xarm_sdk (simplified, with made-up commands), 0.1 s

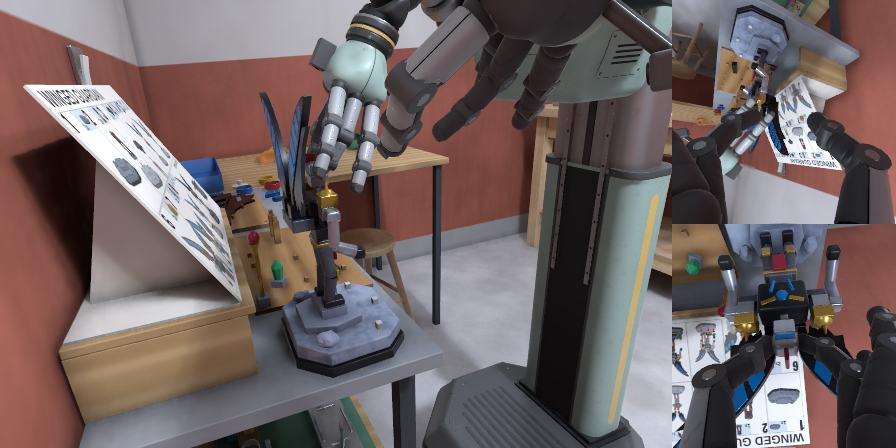R 563 147 242, 51 2 -86, 1 100 4, 16, tips 0 -16 144, 23 81 144, 0 18 146, -23 81 144. L 547 370 303, 26 -61 -75, 92 40 -1, 44, tips 0 32 145, 23 -103 129, 0 -30 147, -23 -102 129. Base. Camera 706 629 345, -29 -89 -34, -94 34 -8
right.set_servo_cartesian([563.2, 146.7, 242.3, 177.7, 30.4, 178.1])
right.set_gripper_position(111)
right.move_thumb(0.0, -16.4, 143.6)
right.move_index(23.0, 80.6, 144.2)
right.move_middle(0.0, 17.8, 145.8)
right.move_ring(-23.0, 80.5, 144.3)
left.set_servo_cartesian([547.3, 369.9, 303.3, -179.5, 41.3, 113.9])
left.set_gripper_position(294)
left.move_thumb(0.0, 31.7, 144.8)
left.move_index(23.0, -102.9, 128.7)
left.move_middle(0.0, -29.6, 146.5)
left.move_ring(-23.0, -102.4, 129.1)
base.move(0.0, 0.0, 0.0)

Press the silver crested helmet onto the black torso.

right.set_servo_cartesian([563.0, 146.6, 239.3, 177.5, 30.2, 178.1])
right.set_gripper_position(10)
right.move_thumb(0.0, 16.8, 122.8)
right.move_index(23.0, 80.2, 144.4)
right.move_middle(0.0, -32.5, 107.9)
right.move_ring(-23.0, 80.2, 144.5)
left.set_servo_cartesian([547.4, 370.0, 303.1, -179.5, 41.3, 113.9])
left.move_thumb(0.0, 31.8, 144.8)
left.move_index(23.0, -103.4, 129.1)
left.move_middle(0.0, -29.1, 146.4)
left.move_ring(-23.0, -101.9, 129.8)
